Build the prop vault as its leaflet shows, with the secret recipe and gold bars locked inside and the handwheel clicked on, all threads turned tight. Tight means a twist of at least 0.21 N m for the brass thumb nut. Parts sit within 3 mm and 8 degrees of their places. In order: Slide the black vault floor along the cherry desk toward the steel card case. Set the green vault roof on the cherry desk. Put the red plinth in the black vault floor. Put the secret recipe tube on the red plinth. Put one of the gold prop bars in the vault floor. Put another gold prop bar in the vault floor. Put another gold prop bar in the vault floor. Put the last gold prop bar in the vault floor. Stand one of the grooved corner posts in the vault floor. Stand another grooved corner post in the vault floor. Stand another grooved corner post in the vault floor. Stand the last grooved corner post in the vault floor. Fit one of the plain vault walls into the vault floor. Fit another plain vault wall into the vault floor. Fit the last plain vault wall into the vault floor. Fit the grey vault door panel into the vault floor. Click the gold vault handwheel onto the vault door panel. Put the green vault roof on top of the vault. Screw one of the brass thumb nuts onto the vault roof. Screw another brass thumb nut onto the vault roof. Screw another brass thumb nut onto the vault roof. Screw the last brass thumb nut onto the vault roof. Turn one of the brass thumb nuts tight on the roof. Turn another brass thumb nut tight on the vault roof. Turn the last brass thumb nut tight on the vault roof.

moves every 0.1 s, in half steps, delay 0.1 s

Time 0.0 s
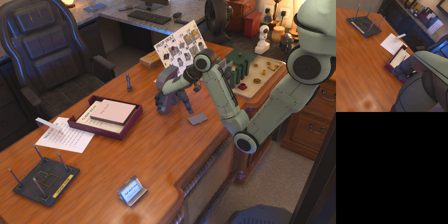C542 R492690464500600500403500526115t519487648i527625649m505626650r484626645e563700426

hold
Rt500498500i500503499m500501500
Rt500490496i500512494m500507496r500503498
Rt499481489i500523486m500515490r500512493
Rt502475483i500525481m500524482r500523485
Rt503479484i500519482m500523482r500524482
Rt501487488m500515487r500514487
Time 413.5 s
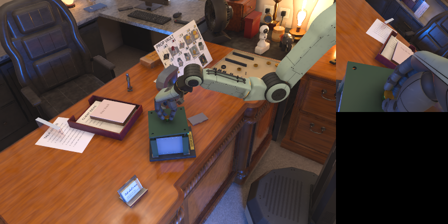C542 R483706472500600501411500546013t520538648i531573650m509570650r487552567e594674468

hold
hold
R499498502500502500500
R498502504500506500500
R499504502
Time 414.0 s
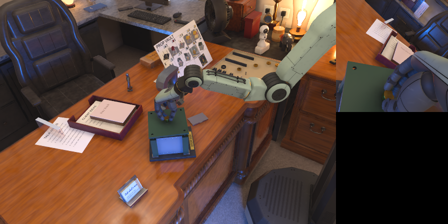C542 R483707472500600500412500547013t520538648i531573650m509570649r487552567e594674468

R502508501
R502512501
R500514500
R502516501501500498500
hold
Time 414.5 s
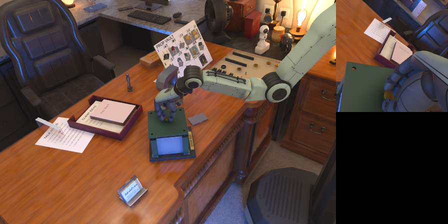C542 R482707472499600500413499548013t519538648i531572650m509570649r487552567e594674468

hold
R502506501
R502496501
R500488500
R500480500
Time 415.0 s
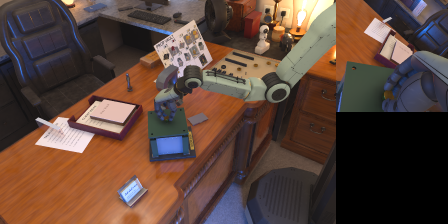C542 R482707473500600501412499548013t519538648i531572650m509570649r487552567e594674468

R503476499500502500500
R507482499500504500500
R505496498500504500500
R503506499t505532487i496482492m498486494
R500504500
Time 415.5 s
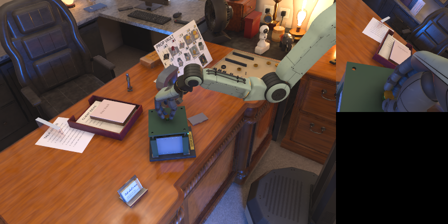C542 R483705472500600501414500550013t519538648i531572650m509570649r487552567e593674468

hold
R502494501
hold
hold
hold
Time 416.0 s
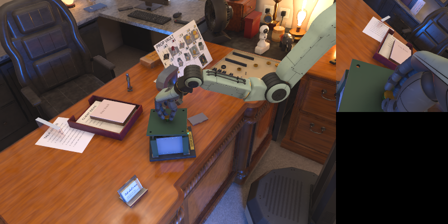C542 R483706472500600501414500550013t521538648i530573650m507569649r487552567e594674468

R502496501500490500500
R502496501501482503500t502532487i498480492m500488494
R504498502501484503500
R503498499500488500500
R503502499500494500500
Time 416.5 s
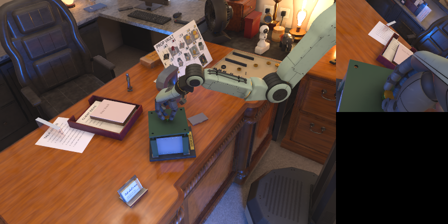C542 R483706473499600502409499542013t520539648i532573650m507569649r487552567e595675469

R500504500
R500506500
R502508501
hold
hold
